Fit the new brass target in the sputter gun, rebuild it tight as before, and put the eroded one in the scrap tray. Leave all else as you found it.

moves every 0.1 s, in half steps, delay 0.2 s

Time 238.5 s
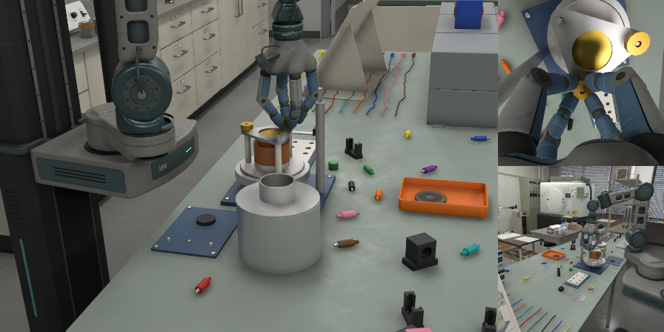C523 R516605557500600500488500599019t500482657i520500658m500520657r482500657e448517547

R502498503500620500500
R502498503500620500500
R502498503502620499500
R502498503499620498500
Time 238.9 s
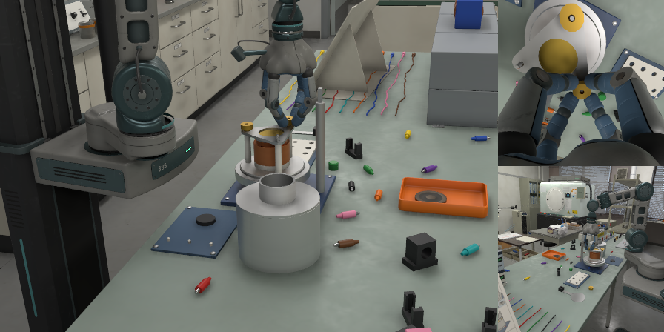C523 R516605557500600500570501571019t500482657i520500658m500520657r482500657e448517547

R504498502499620498500
R504498502500620500500
R504498502502620499500
R504498502502620499500e500500503
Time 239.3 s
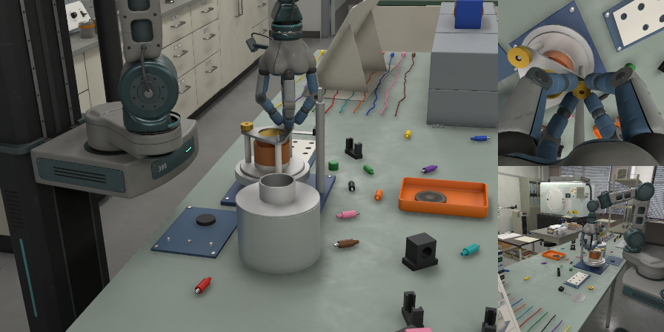C523 R515605557500600499599500490019t500482657i520500658m500519657r482500657e448517549

R506498501499622498500
R506498501499622498500
R506498501499620498500
R504498499502620499500t500513494i480500490m501481490r519500489
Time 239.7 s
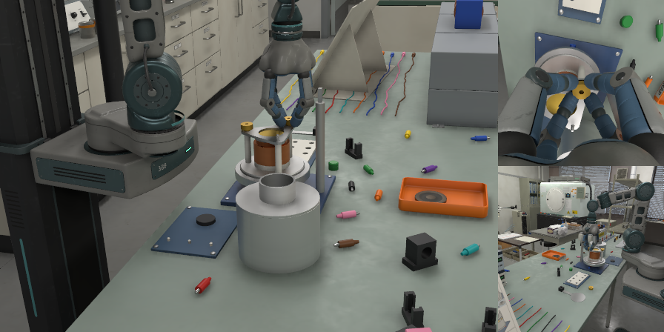C523 R515605558500600500554500416019t500482657i519500657m500520657r481500657e448517550

R504498499502620499500
R504498499499620498500
R504498499499620498500e498502511
R503498500499620498500
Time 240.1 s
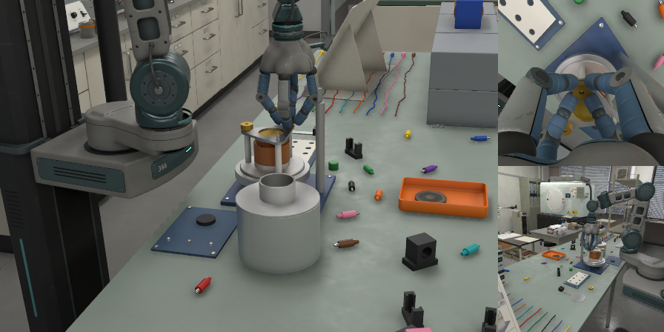C523 R516605558499600500468500405019t500482657i519500658m500520657r481500657e448518553

R502498499499610498500
R502498499500592500500t500509495i484500492m500485492r514500492
R502498499500556500500t500503499i494500498m500495498r505500498
Rt500499500i501500500m500501500r499500500
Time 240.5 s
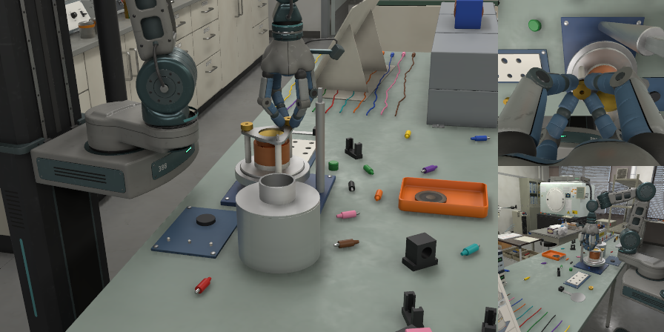C523 R516605558500600500408500460019t500482657i520500658m500520657r482500657e447518556

R502498499500504500500t500497500i503500500m500503500r497500500
Rt500495500i505500500m500504500r495500500
Rt500491500i508500499m500508499r491500500
Ri506500499r493500500
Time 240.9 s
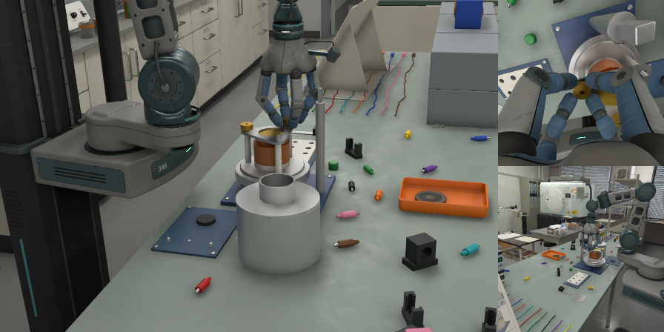C523 R516605557500600500403500476025t500480657i522500658m500523658r479500657e447518558

Rm500503500
R498500501500496500500i501500500r499500500
R498500501500476500500
R500500500500450500500
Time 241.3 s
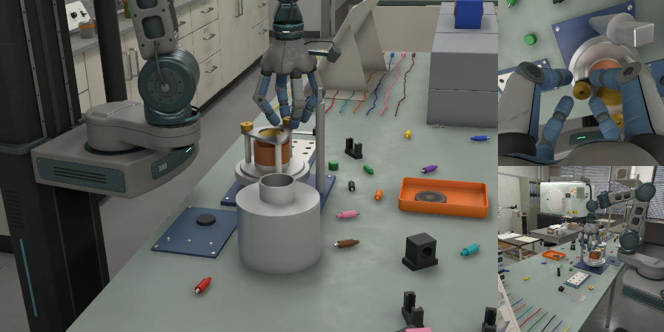C523 R516605557500600500403500476039t500472657i528500657m500529657r472500657e448518558

R502500499500420500500
R500500500500396500500
R500500500500386500500
R500500500500384500500
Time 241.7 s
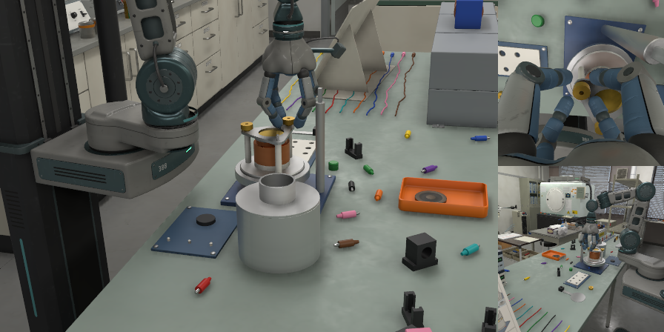C523 R516605558500600500423500436039t500471657i529500658m500529658r472500657e448518556

R500500500500384500500e501498477
R500500500500384500500
R499500498501384502500
R500500500501384502500
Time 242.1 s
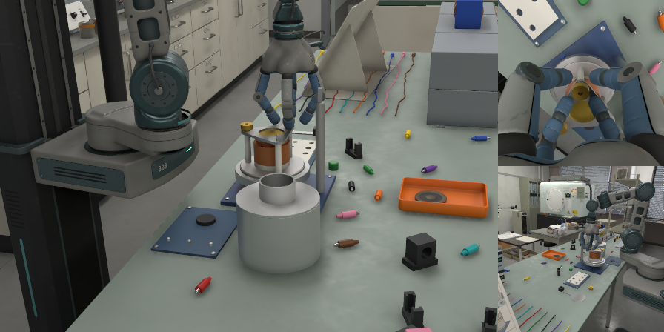C523 R516605558500600499499499400039t500471657i529500658m500529658r472500657e448518552

R500500500500384500500
R500498500500384500500
R500498500500384500500
R500500500501384502500
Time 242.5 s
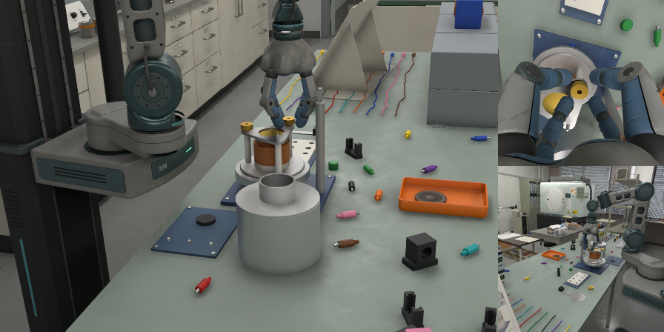C523 R516605557500600500576499435039t500471657i529500658m500529658r472500657e448517550

R500500500500384500500
R500500500500384500500
R500500500500384500500
R499500498500386500500
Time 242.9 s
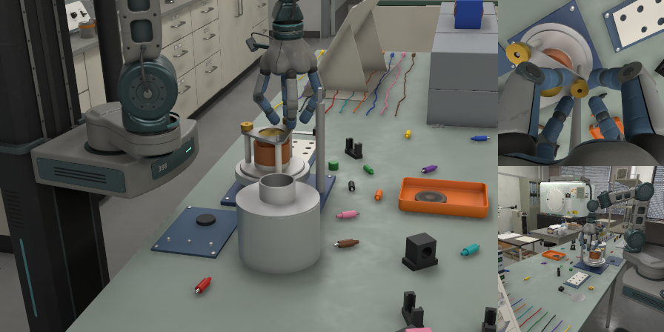C523 R516605558500600500599500515039t500471657i529500658m500529658r472500657e448517548

R500500500500386500500
R500500500500384500500
R500500500500384500500
R500500500500384500500
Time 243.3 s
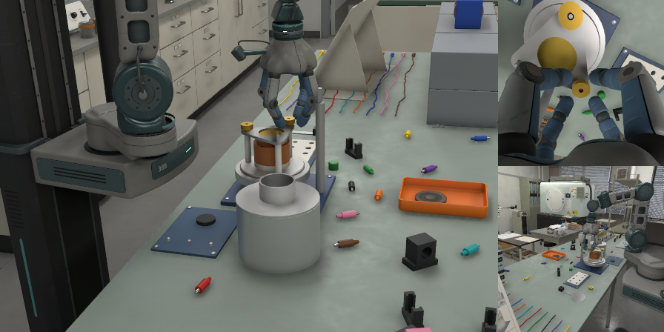C523 R516605558500600500553500585039t500471657i529500658m500529658r472500657e448517547

R500500500500384500500
R500500500499384498500
R500500500499384498500
R500500500500388500500t500506500i494500500m500494500r506500500
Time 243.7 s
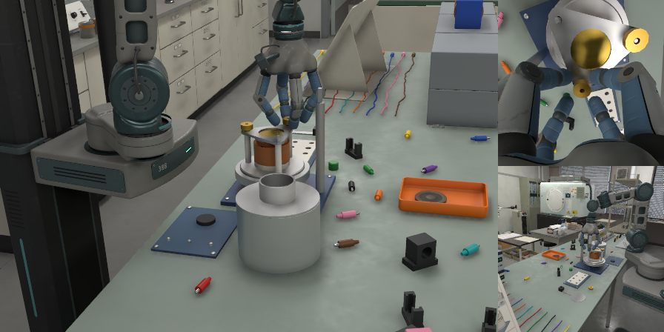C523 R516605557500600500470500595039t500471657i529500658m500529658r472500657e449517547

R500500500500408500500t500512500i488500500m500488500r512500500
R500500500500434500500t500512500i488500500m500488500r512500500
R500500500500464500500t500502499i496500499m500496499r503500499
R500500500500494500500t500503497i492500495m500492495r506500496
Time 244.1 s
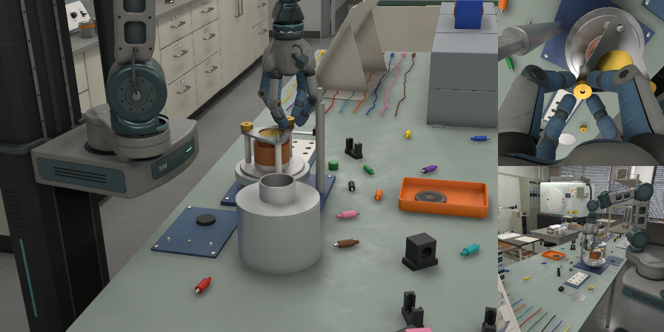C523 R516605557500600500413500550024t500480658i522500658m500522658r479500658e448518546

R500500500500536500500t500506495i486500492m500486492r512500493
R500500500499574498500i487500493m500487493r511500494
R501498502500600500500t500506497i487500493r511500494
R501498502500614500500t500507496i485500492m500486492r513500493
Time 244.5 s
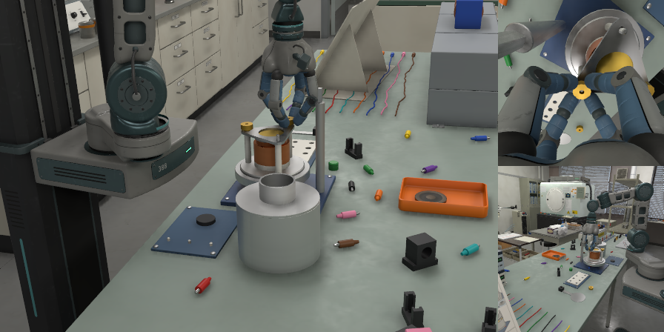C523 R516605557500600500418500557020t500481656i520500657m500520657r481500656e448518546

R501498502500620500500t500509496i483500491m500484491r514500492
R501496502500622500500i482500491m500483491r515500492e500500497
R501496502500620500500
R501496502500620500500m500484492
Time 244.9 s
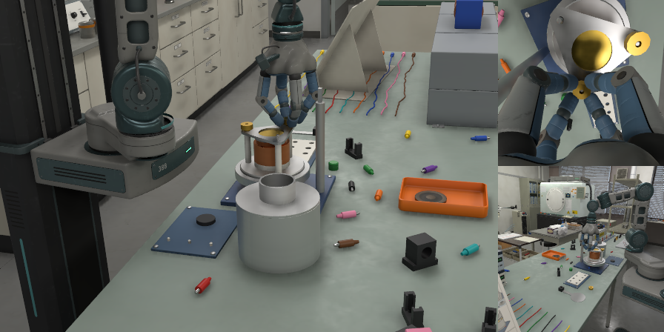C523 R516605557500600500488500599019t500481656i520500657m500519656r482500656e448517547

R501496502500620500500
R501496502500620500500
R501496502500620500500
R502496503499620498500
